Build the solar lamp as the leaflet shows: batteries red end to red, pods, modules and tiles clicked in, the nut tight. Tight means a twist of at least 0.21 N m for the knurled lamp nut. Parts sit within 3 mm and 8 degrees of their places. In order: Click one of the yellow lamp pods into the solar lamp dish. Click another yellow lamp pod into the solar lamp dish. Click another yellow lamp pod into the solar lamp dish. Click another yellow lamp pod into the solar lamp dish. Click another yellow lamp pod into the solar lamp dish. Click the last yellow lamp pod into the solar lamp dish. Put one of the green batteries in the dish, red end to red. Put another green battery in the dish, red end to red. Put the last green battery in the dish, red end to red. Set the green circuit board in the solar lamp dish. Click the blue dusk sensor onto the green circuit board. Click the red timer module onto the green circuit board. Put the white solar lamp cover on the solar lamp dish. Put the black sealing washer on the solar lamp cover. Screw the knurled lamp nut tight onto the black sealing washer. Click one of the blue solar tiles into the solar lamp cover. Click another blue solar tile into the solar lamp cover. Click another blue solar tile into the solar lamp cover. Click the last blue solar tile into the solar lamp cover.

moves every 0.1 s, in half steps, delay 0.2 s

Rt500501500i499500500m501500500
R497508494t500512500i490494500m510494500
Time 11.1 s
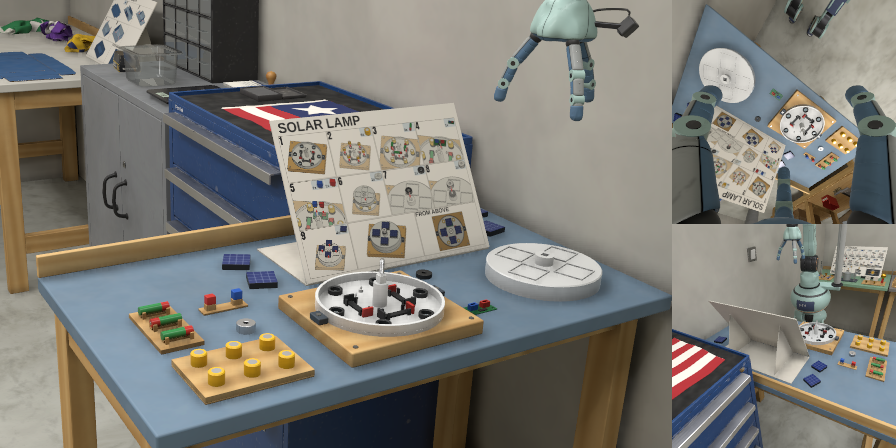C520 R586572587500600501422500437142t500418647i571541647m429541647e642505522

R490522485500502500500
R484540472500506500500t500511500i491495500m509495500
R477556464500508500500t500507499i491495499m509495499
R474570454500510500500t500506500i491495500m509495500
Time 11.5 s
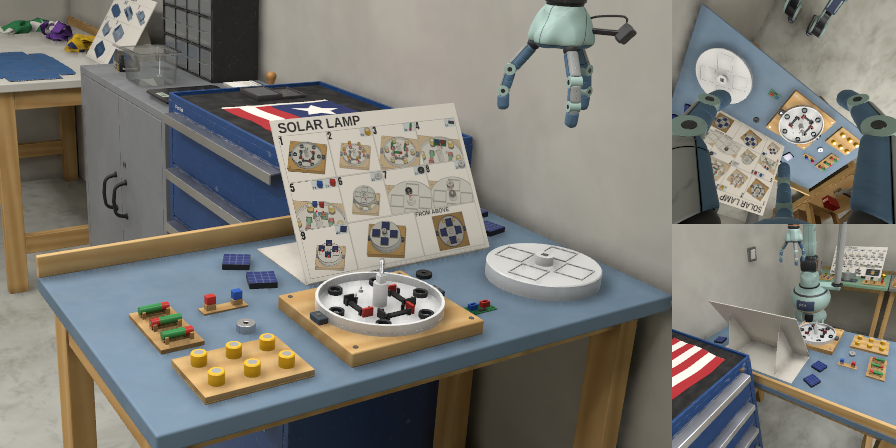C520 R585575585500600501421500438126t500429647i562535647m438535647e642505521

R469582450500514500500t500505500i491495500m509495500
R468588449499516502500t500506500i490494500m510494500
R469592450499516502500t500507500i490494500m510494500
R472592453500518500500t500508500i490494500m510494500
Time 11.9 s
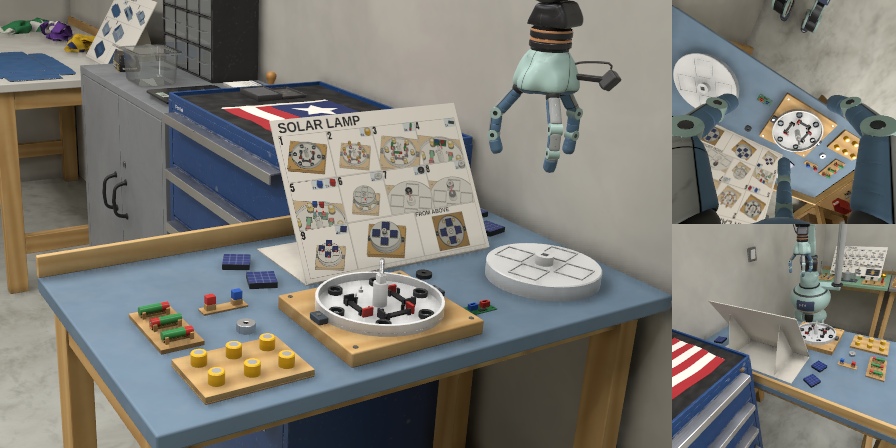C520 R578592575500600501416501445107t500436647i552530647m448530647e642505521

R475594455500518500500t500508500i490494500m510494500
R478598459499518502500t500508500i490494500m510494500
R479600465499518502500t500508500i490494500m510494500
R484598472499516502500t500508500i489494500m511494500
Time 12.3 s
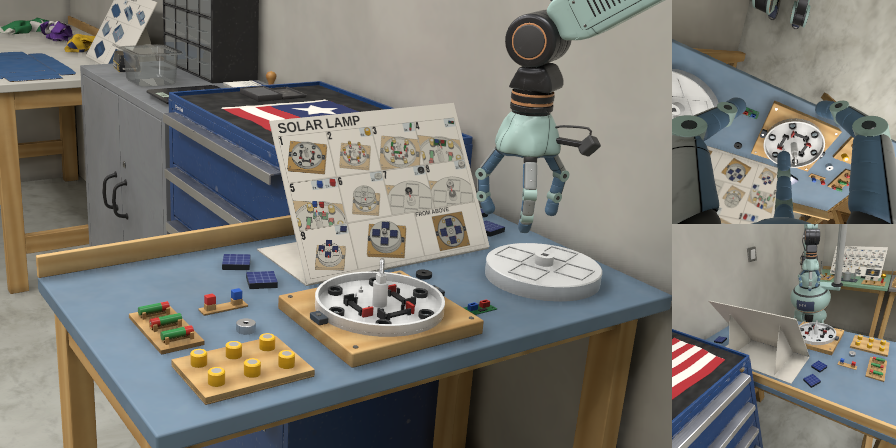C520 R572612565501600501410501457083t500445647i540523647m460523647e637507524

R487596479499514502500t500511500i489494500m511494500
R492582486499510502500t500512500i489494500m511494500
R496568491500508500500t500512500i495497500m505497500
R499550495t500512500i496497500m504497500
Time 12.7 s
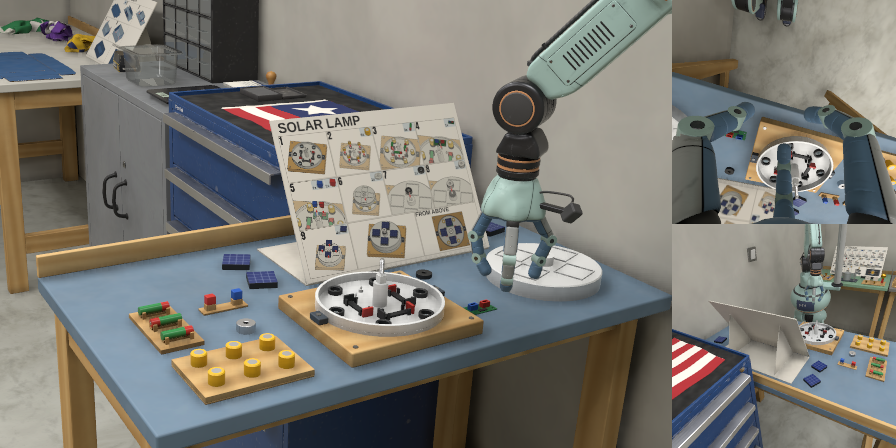C520 R569634559500600500405500468057t500457647i528516647m472516647e625511530

R499536497500502500500t500509500i499499500m501499500
R500520500499502502500t500509497i487492495m513492495
R500508500t500505500i499500500m501500500
Rt500510497i488494495m512494495
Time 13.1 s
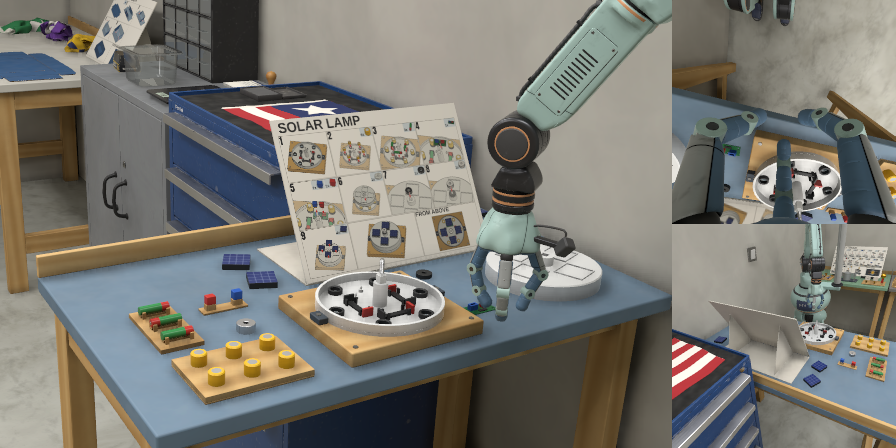C520 R568644558501600500404501471040t500470647i523513647m477513647e618515533

Rt500516494i483490490m517490490
Rt500499501i504503501m496502501
Ri510506504m490506504
hold
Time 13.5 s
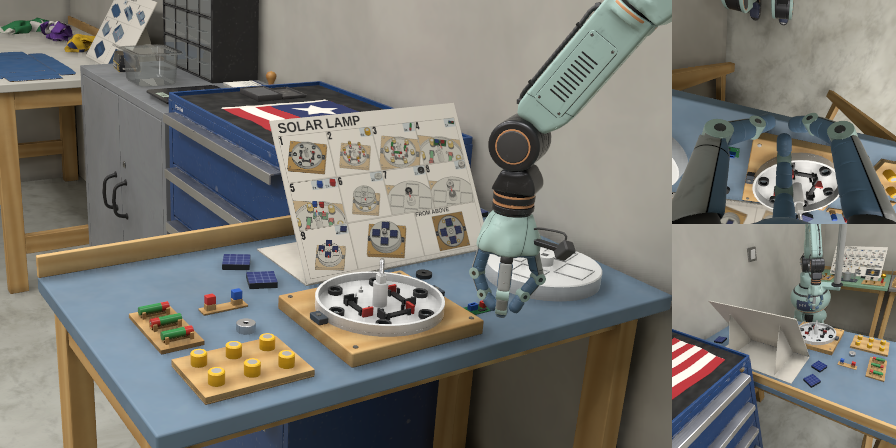C520 R568644558500600499404500471008t500484642i508505640m491505640e618515534

B501501500
B503504500
B506509500
B510514500
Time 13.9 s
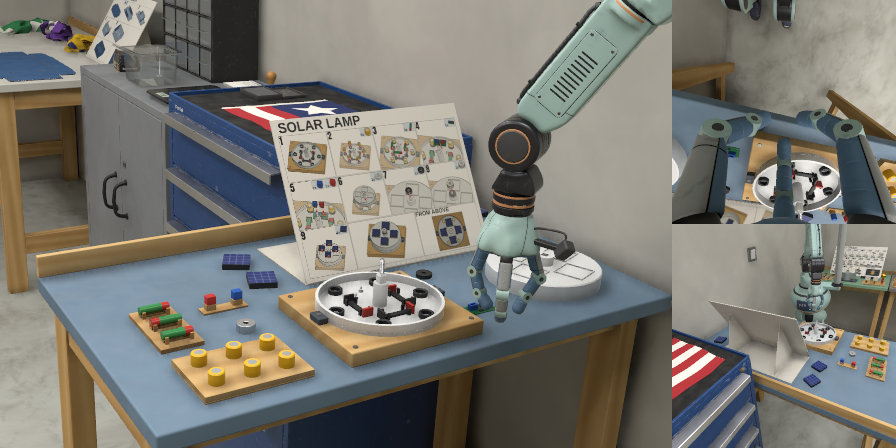C520 R568644558500600499404500471035t500474647i522513646m478513646e617515534

B513518499
B516521499
B518524500
B520528500
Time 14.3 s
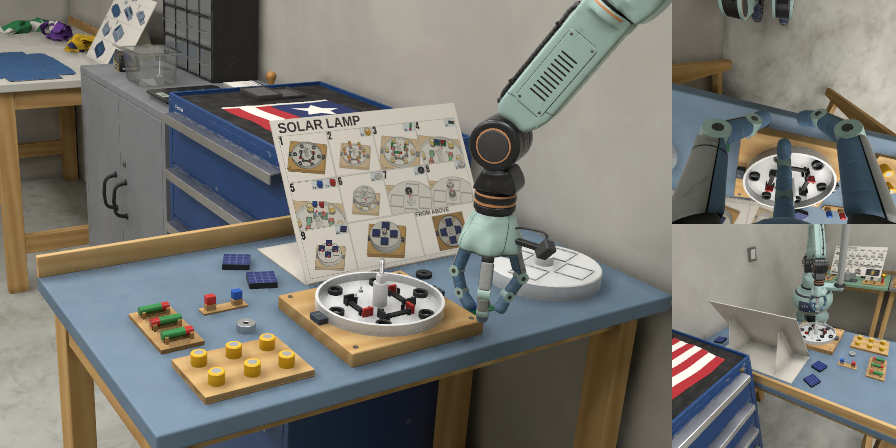C520 R560644558500600499404500471036t500474647i522513646m478513646e611515533

B522531499
B524533499
B526535499
B527536499
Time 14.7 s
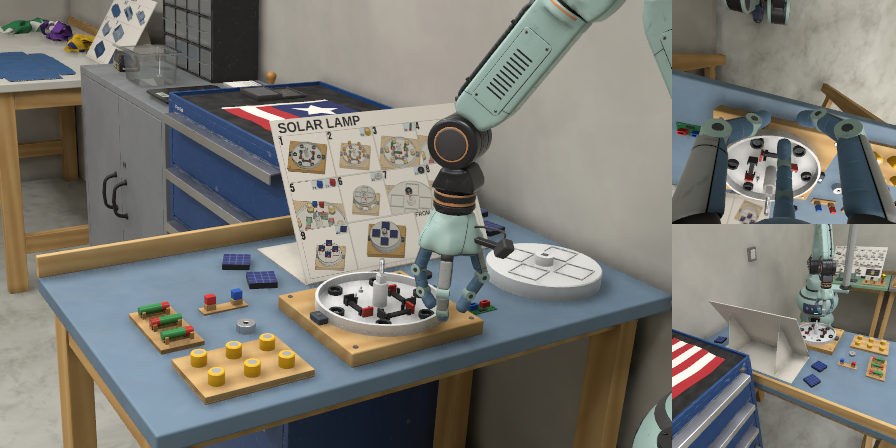C520 R545644557500600500404500471036t500474647i522513646m478513646e596515533

B527537499
B527538499
B528538499
B527537500
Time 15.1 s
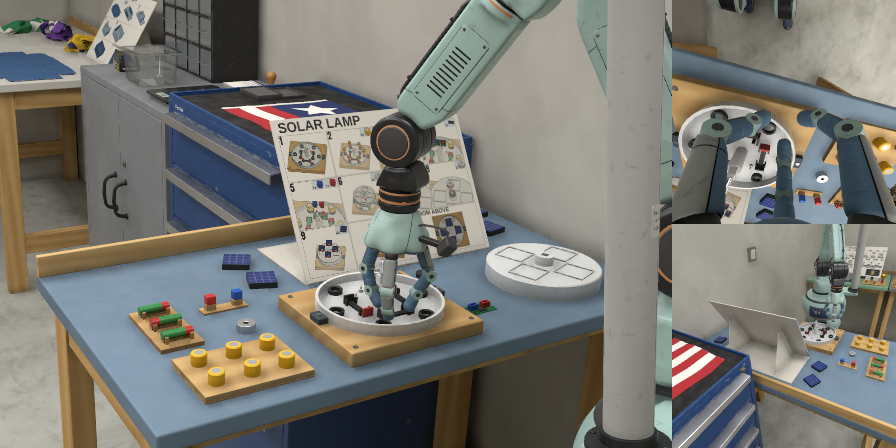C520 R525644557500600499404500472036t500474647i522513646m478513646e577515532

B526536500
B525533499
B524532499
B522530499
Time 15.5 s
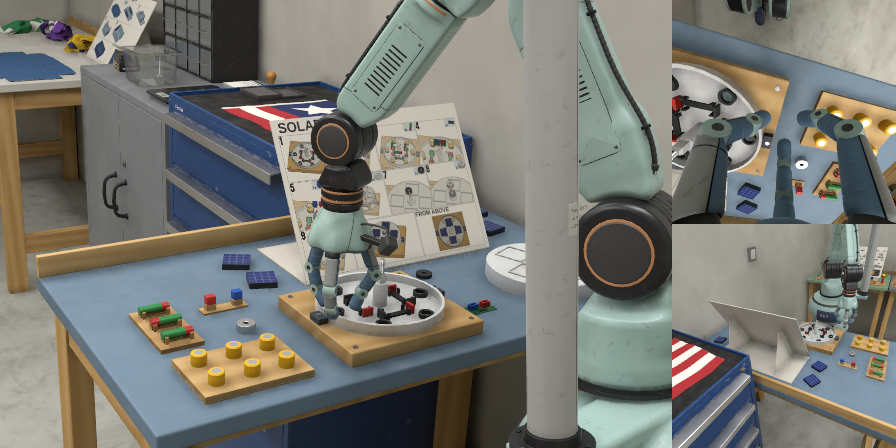C520 R507644556500600499404500472036t500474647i522513646m478513646e557515531

B519527499
B517523500
B514519500
B511515500
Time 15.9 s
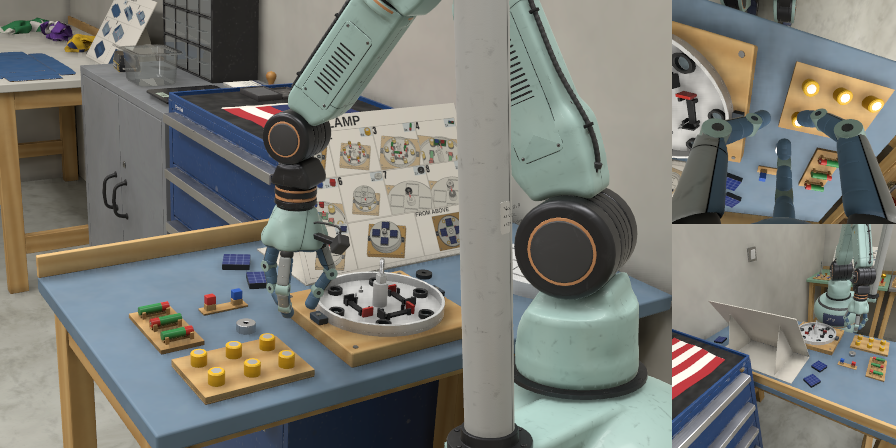C520 R490644556500600499404500472036t500474647i522513646m478513646e540515531

B508511499
B505507500
hold
hold
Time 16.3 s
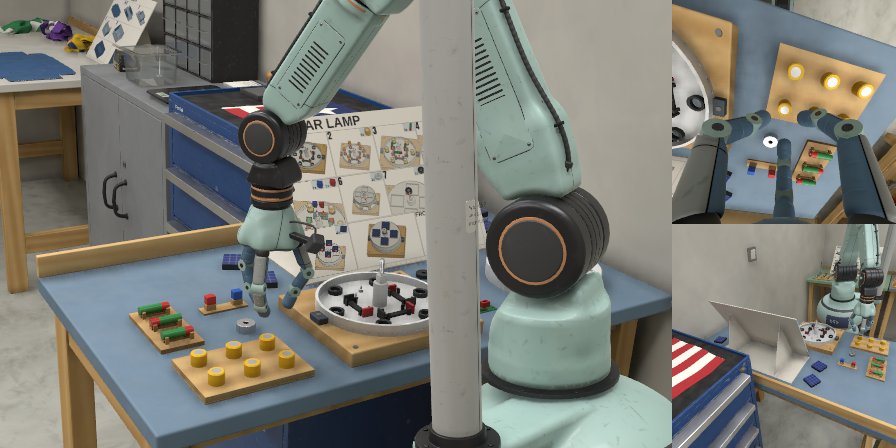C520 R482644556500600499404500472036t500474647i522513646m478513646e532515531

hold
R500510500
R500524500
R501534503500498500500
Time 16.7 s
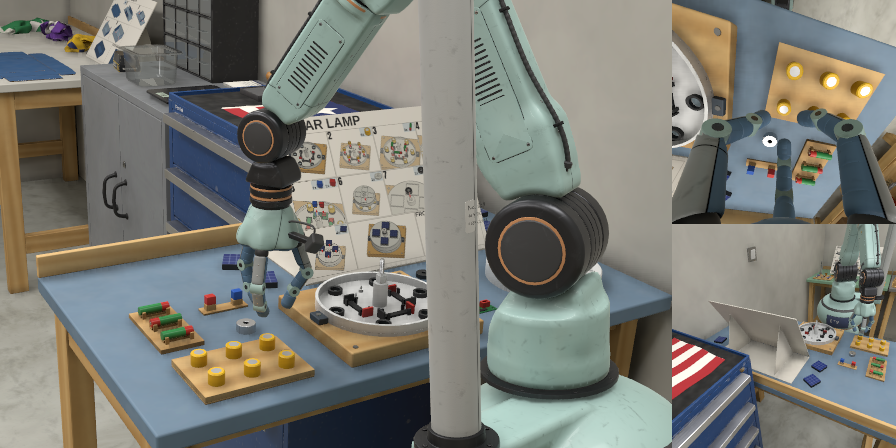C520 R482644556500600500404500472036t500474647i522513646m478513646e531515530

R501536503
R502536501
R500534500502500501500
R500530500
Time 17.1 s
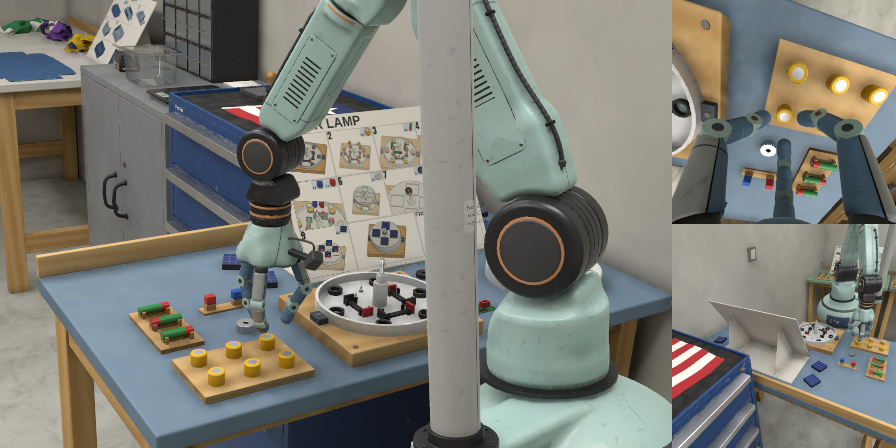C520 R482652556500600499404500471036t500474647i522513646m478513646e527518533

R500524500
R500516500
R500510500
hold
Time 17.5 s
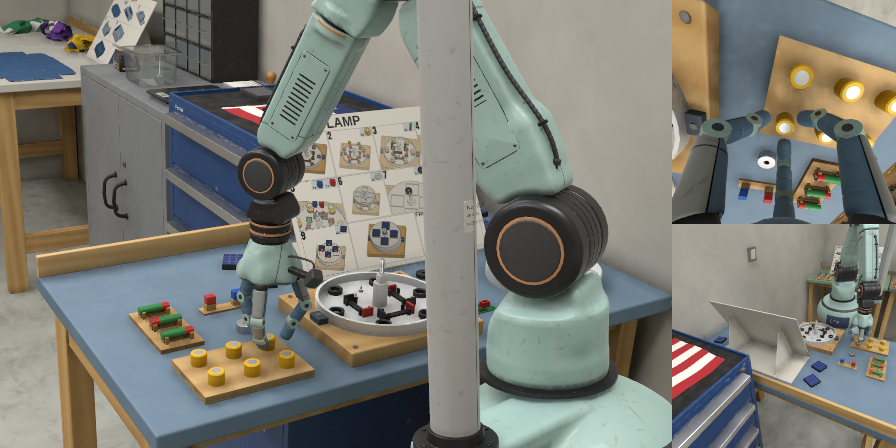C520 R482658556500600500404500471036t500474647i522513646m478513646e523521535

hold
R500500500t500505500i496498500m504498500
hold
Rt500505500i496497500m504497500
Rt500505500i496497500m504497500
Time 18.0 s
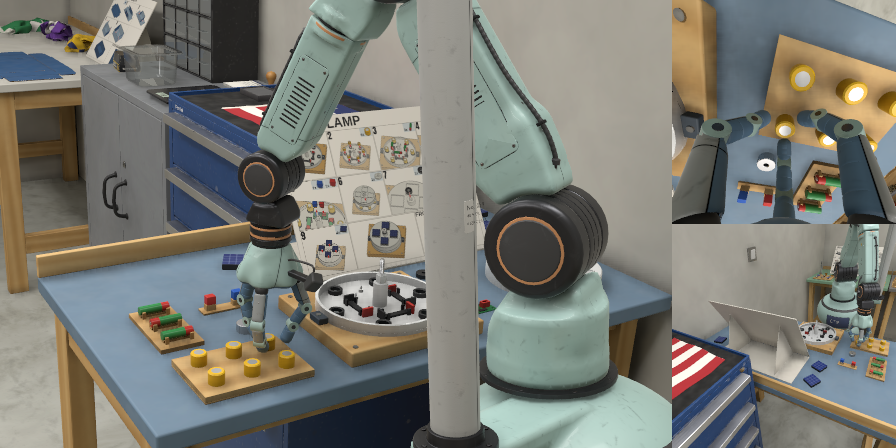C520 R482659556500600500404500471035t500475647i522513646m478513646e522522536

Rt500505500i496497500m504497500
Rt500505500i496498500m504498500
Rt500505500i499500500m501500500
Rt500503498i496498498m504498498
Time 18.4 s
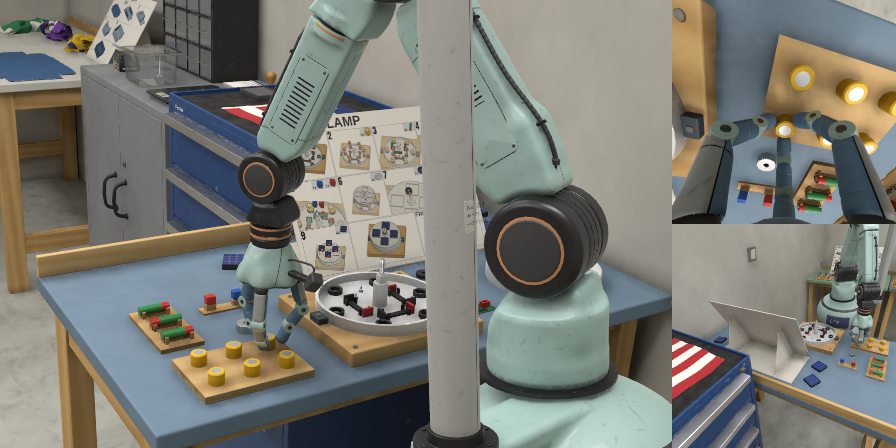C520 R482659556500600500404500471023t500482647i517510647m483510647e522522536

Rt500507496i491494495m509495495
Rt500510494i485491492m515491492
R500498500
R500484500
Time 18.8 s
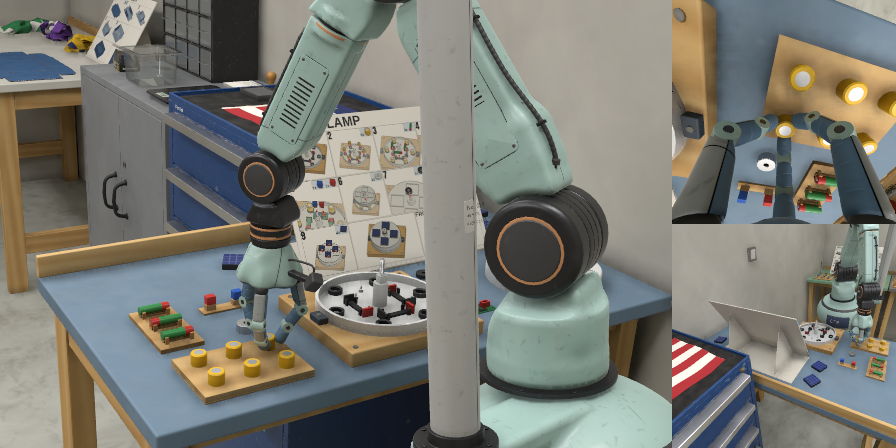C520 R482659556500600500404500471019t500484646i516509646m484509646e522522536

R504470500
R526460503500508500500
R551458508500516500500
R568464509500526500500
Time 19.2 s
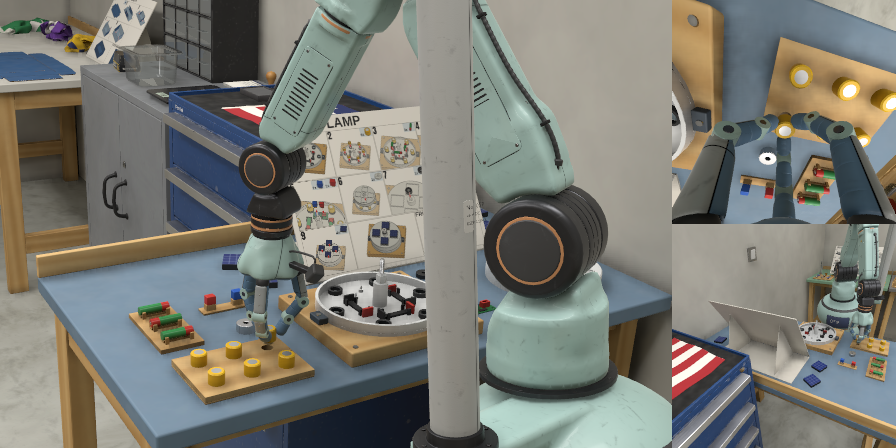C520 R483654556499600500404500472018t500484646i515509646m484509646e524520535

R575474511498532499500
R574480512499534497500
R571482513501536498500
R566484513501536498500
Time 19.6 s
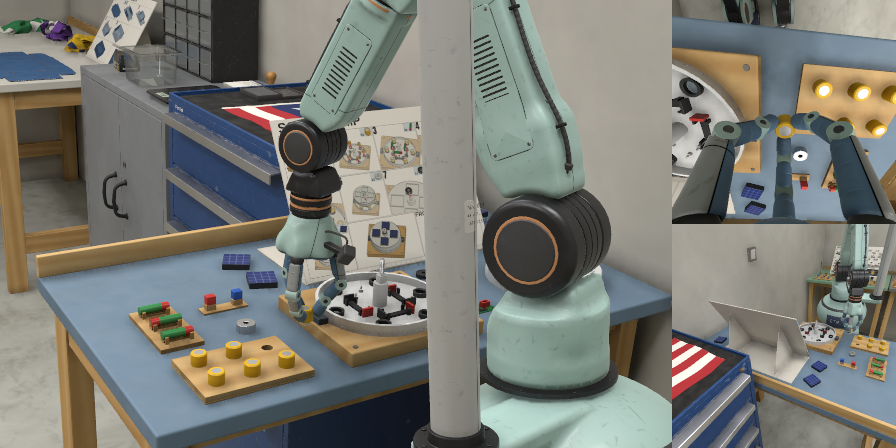C520 R498647558499600500400499492018t500484646i515509646m484509646e536513531

R566484517499534497500
R565482523498534499500
R564482530500536500500
R565480540501536498500
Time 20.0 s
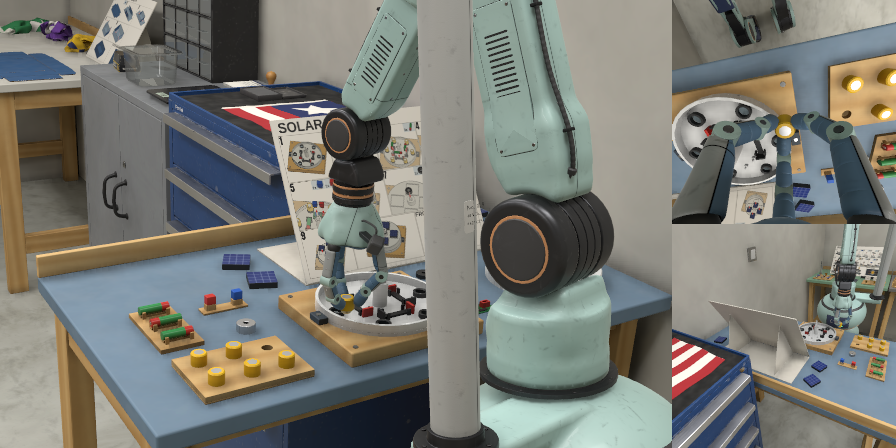C520 R513644562499600500402500519018t500484646i515509646m484509646e546509528

R564478553501534498500
R562478568501524498500
R561478579501514498500
R556482587501506498500
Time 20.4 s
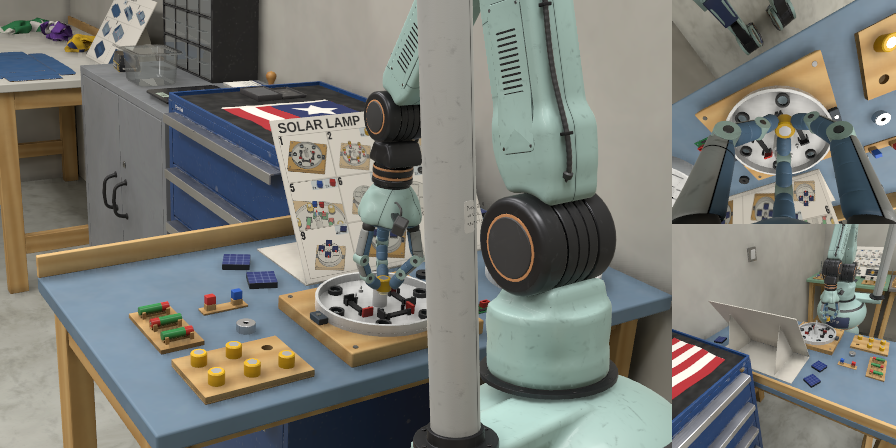C520 R525640570499600500409499541018t500484646i515509646m484509646e552508525

R549492588
R544510580
R537526568
R523540548501500498500
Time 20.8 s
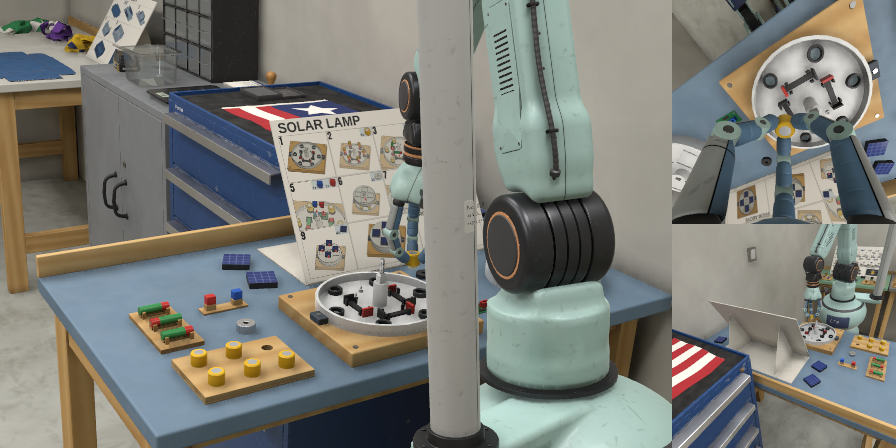C520 R539636590499600500412499547018t500484646i515509646m484509646e553509532

R512546528
R505540512
R502528504
R500514500t500509496i486493493m514494493
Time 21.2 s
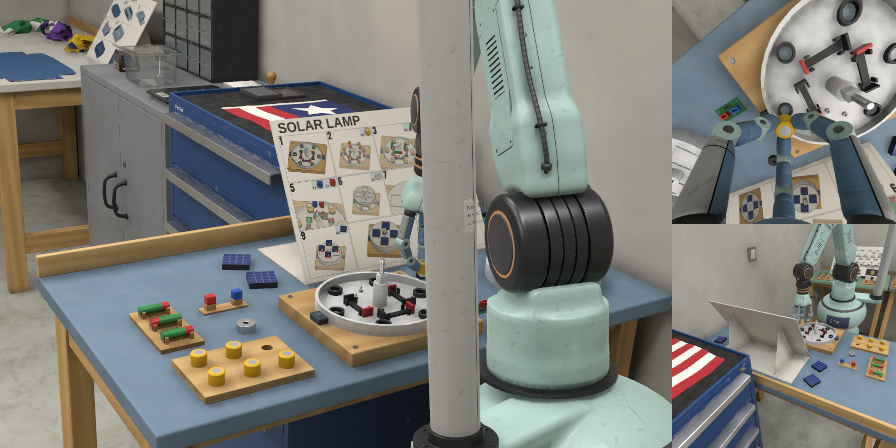C520 R543644598499600499412500547018t500484646i515509646m484509646e552514544

hold
hold
hold
R499508502
R496516502
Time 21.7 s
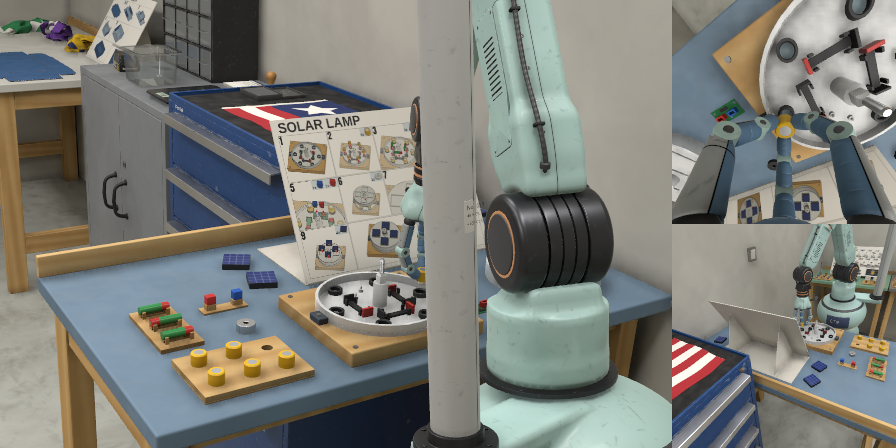C520 R544647599500600500412500547018t500484646i515509646m485509646e551516547

R496518502
R497516501
R500514500
R500512500
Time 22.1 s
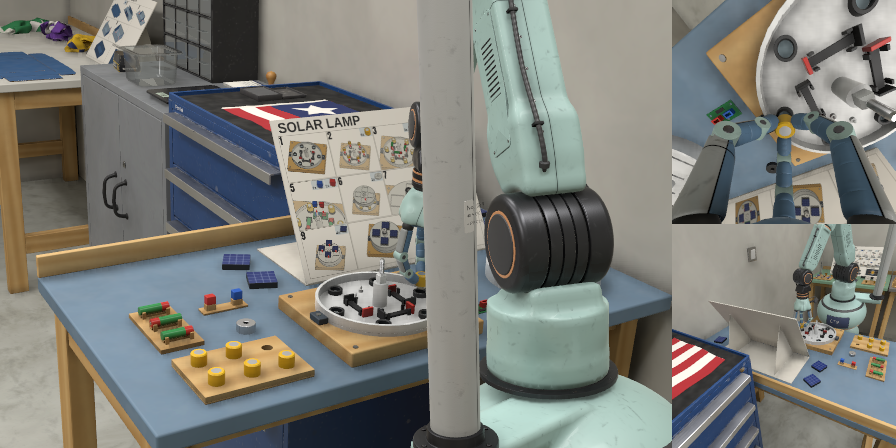C520 R543650599500600500412500547018t500484646i515509646m485509646e551517549

R500514500
R500518500
R502518501
R502518501
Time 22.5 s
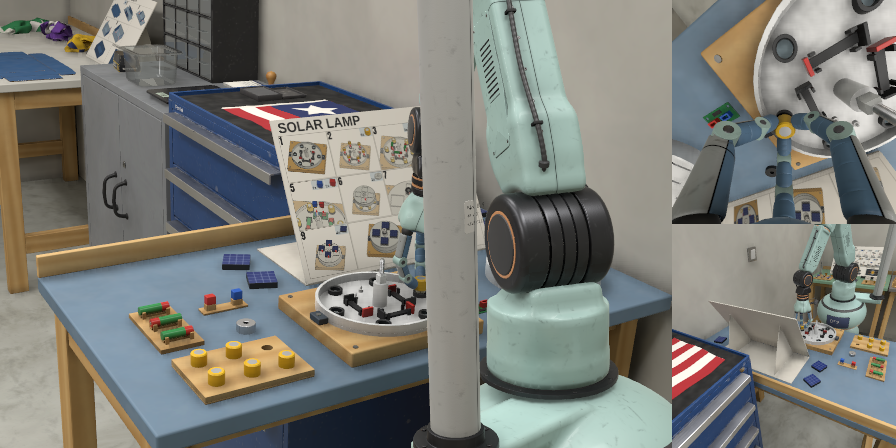C520 R543652599500600500412500547018t500484646i515509646m485509646e550518551

R500514500
Ri487493494m512493494
hold
hold
R500506500t500505498i493496497m507496497
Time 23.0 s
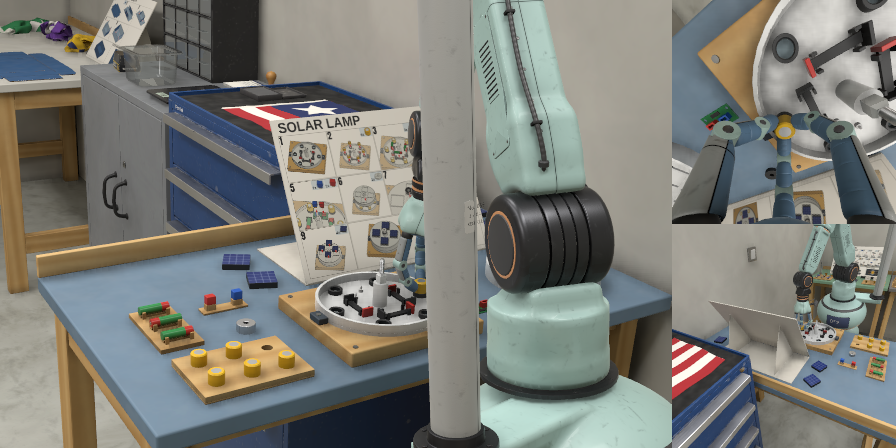C520 R543653599500600500412499547018t500484646i516508646m485509645e550519551

R500498500t500501500i499500500m501500500
R500498500t500498500i502501500m498501500
R500498500t500496500i503502500m497502500
R500484500t500496500i503502500m497502500
R500466500t500500499i499500500m501500500
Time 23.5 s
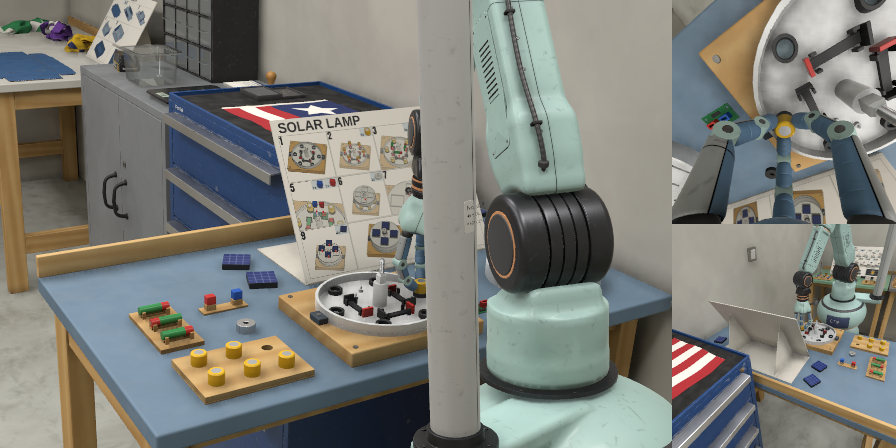C520 R543652599500600500412500547021t500483646i517509646m484509646e550518551

R497444494t500495500i503502500m497502500
R489432482t500495500i503502500m497502500
R475434460
R461446436m497502501
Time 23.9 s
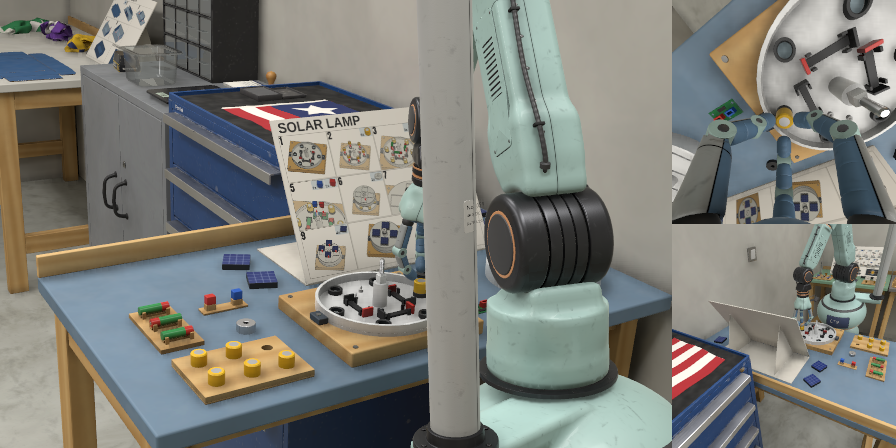C520 R543645598500600500412500547026t500480646i518510646m482510646e551515545

R451472421498508499500
R448496415498518499500t500499500i501501500
R446508418500526500500
R444512421499534502500
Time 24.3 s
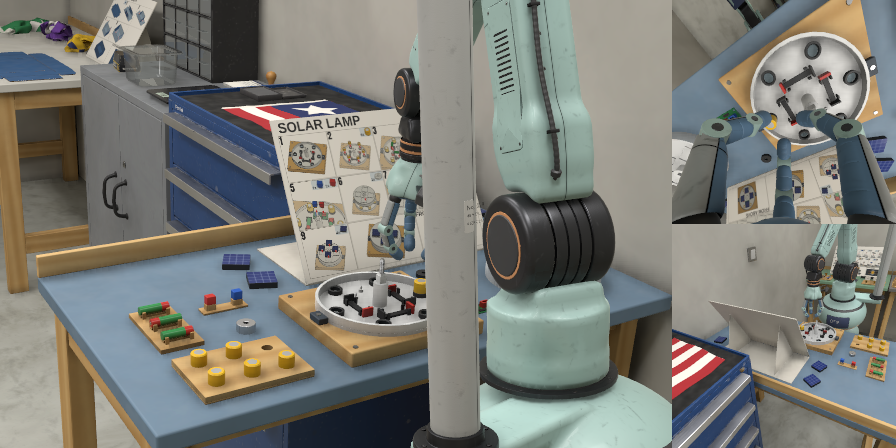C520 R535634586500600500413500549034t500475646i522512646m478513646e553508530

R442514428499536502500
R438514432497536501500
R429514434497536501500
R426516437499534502500
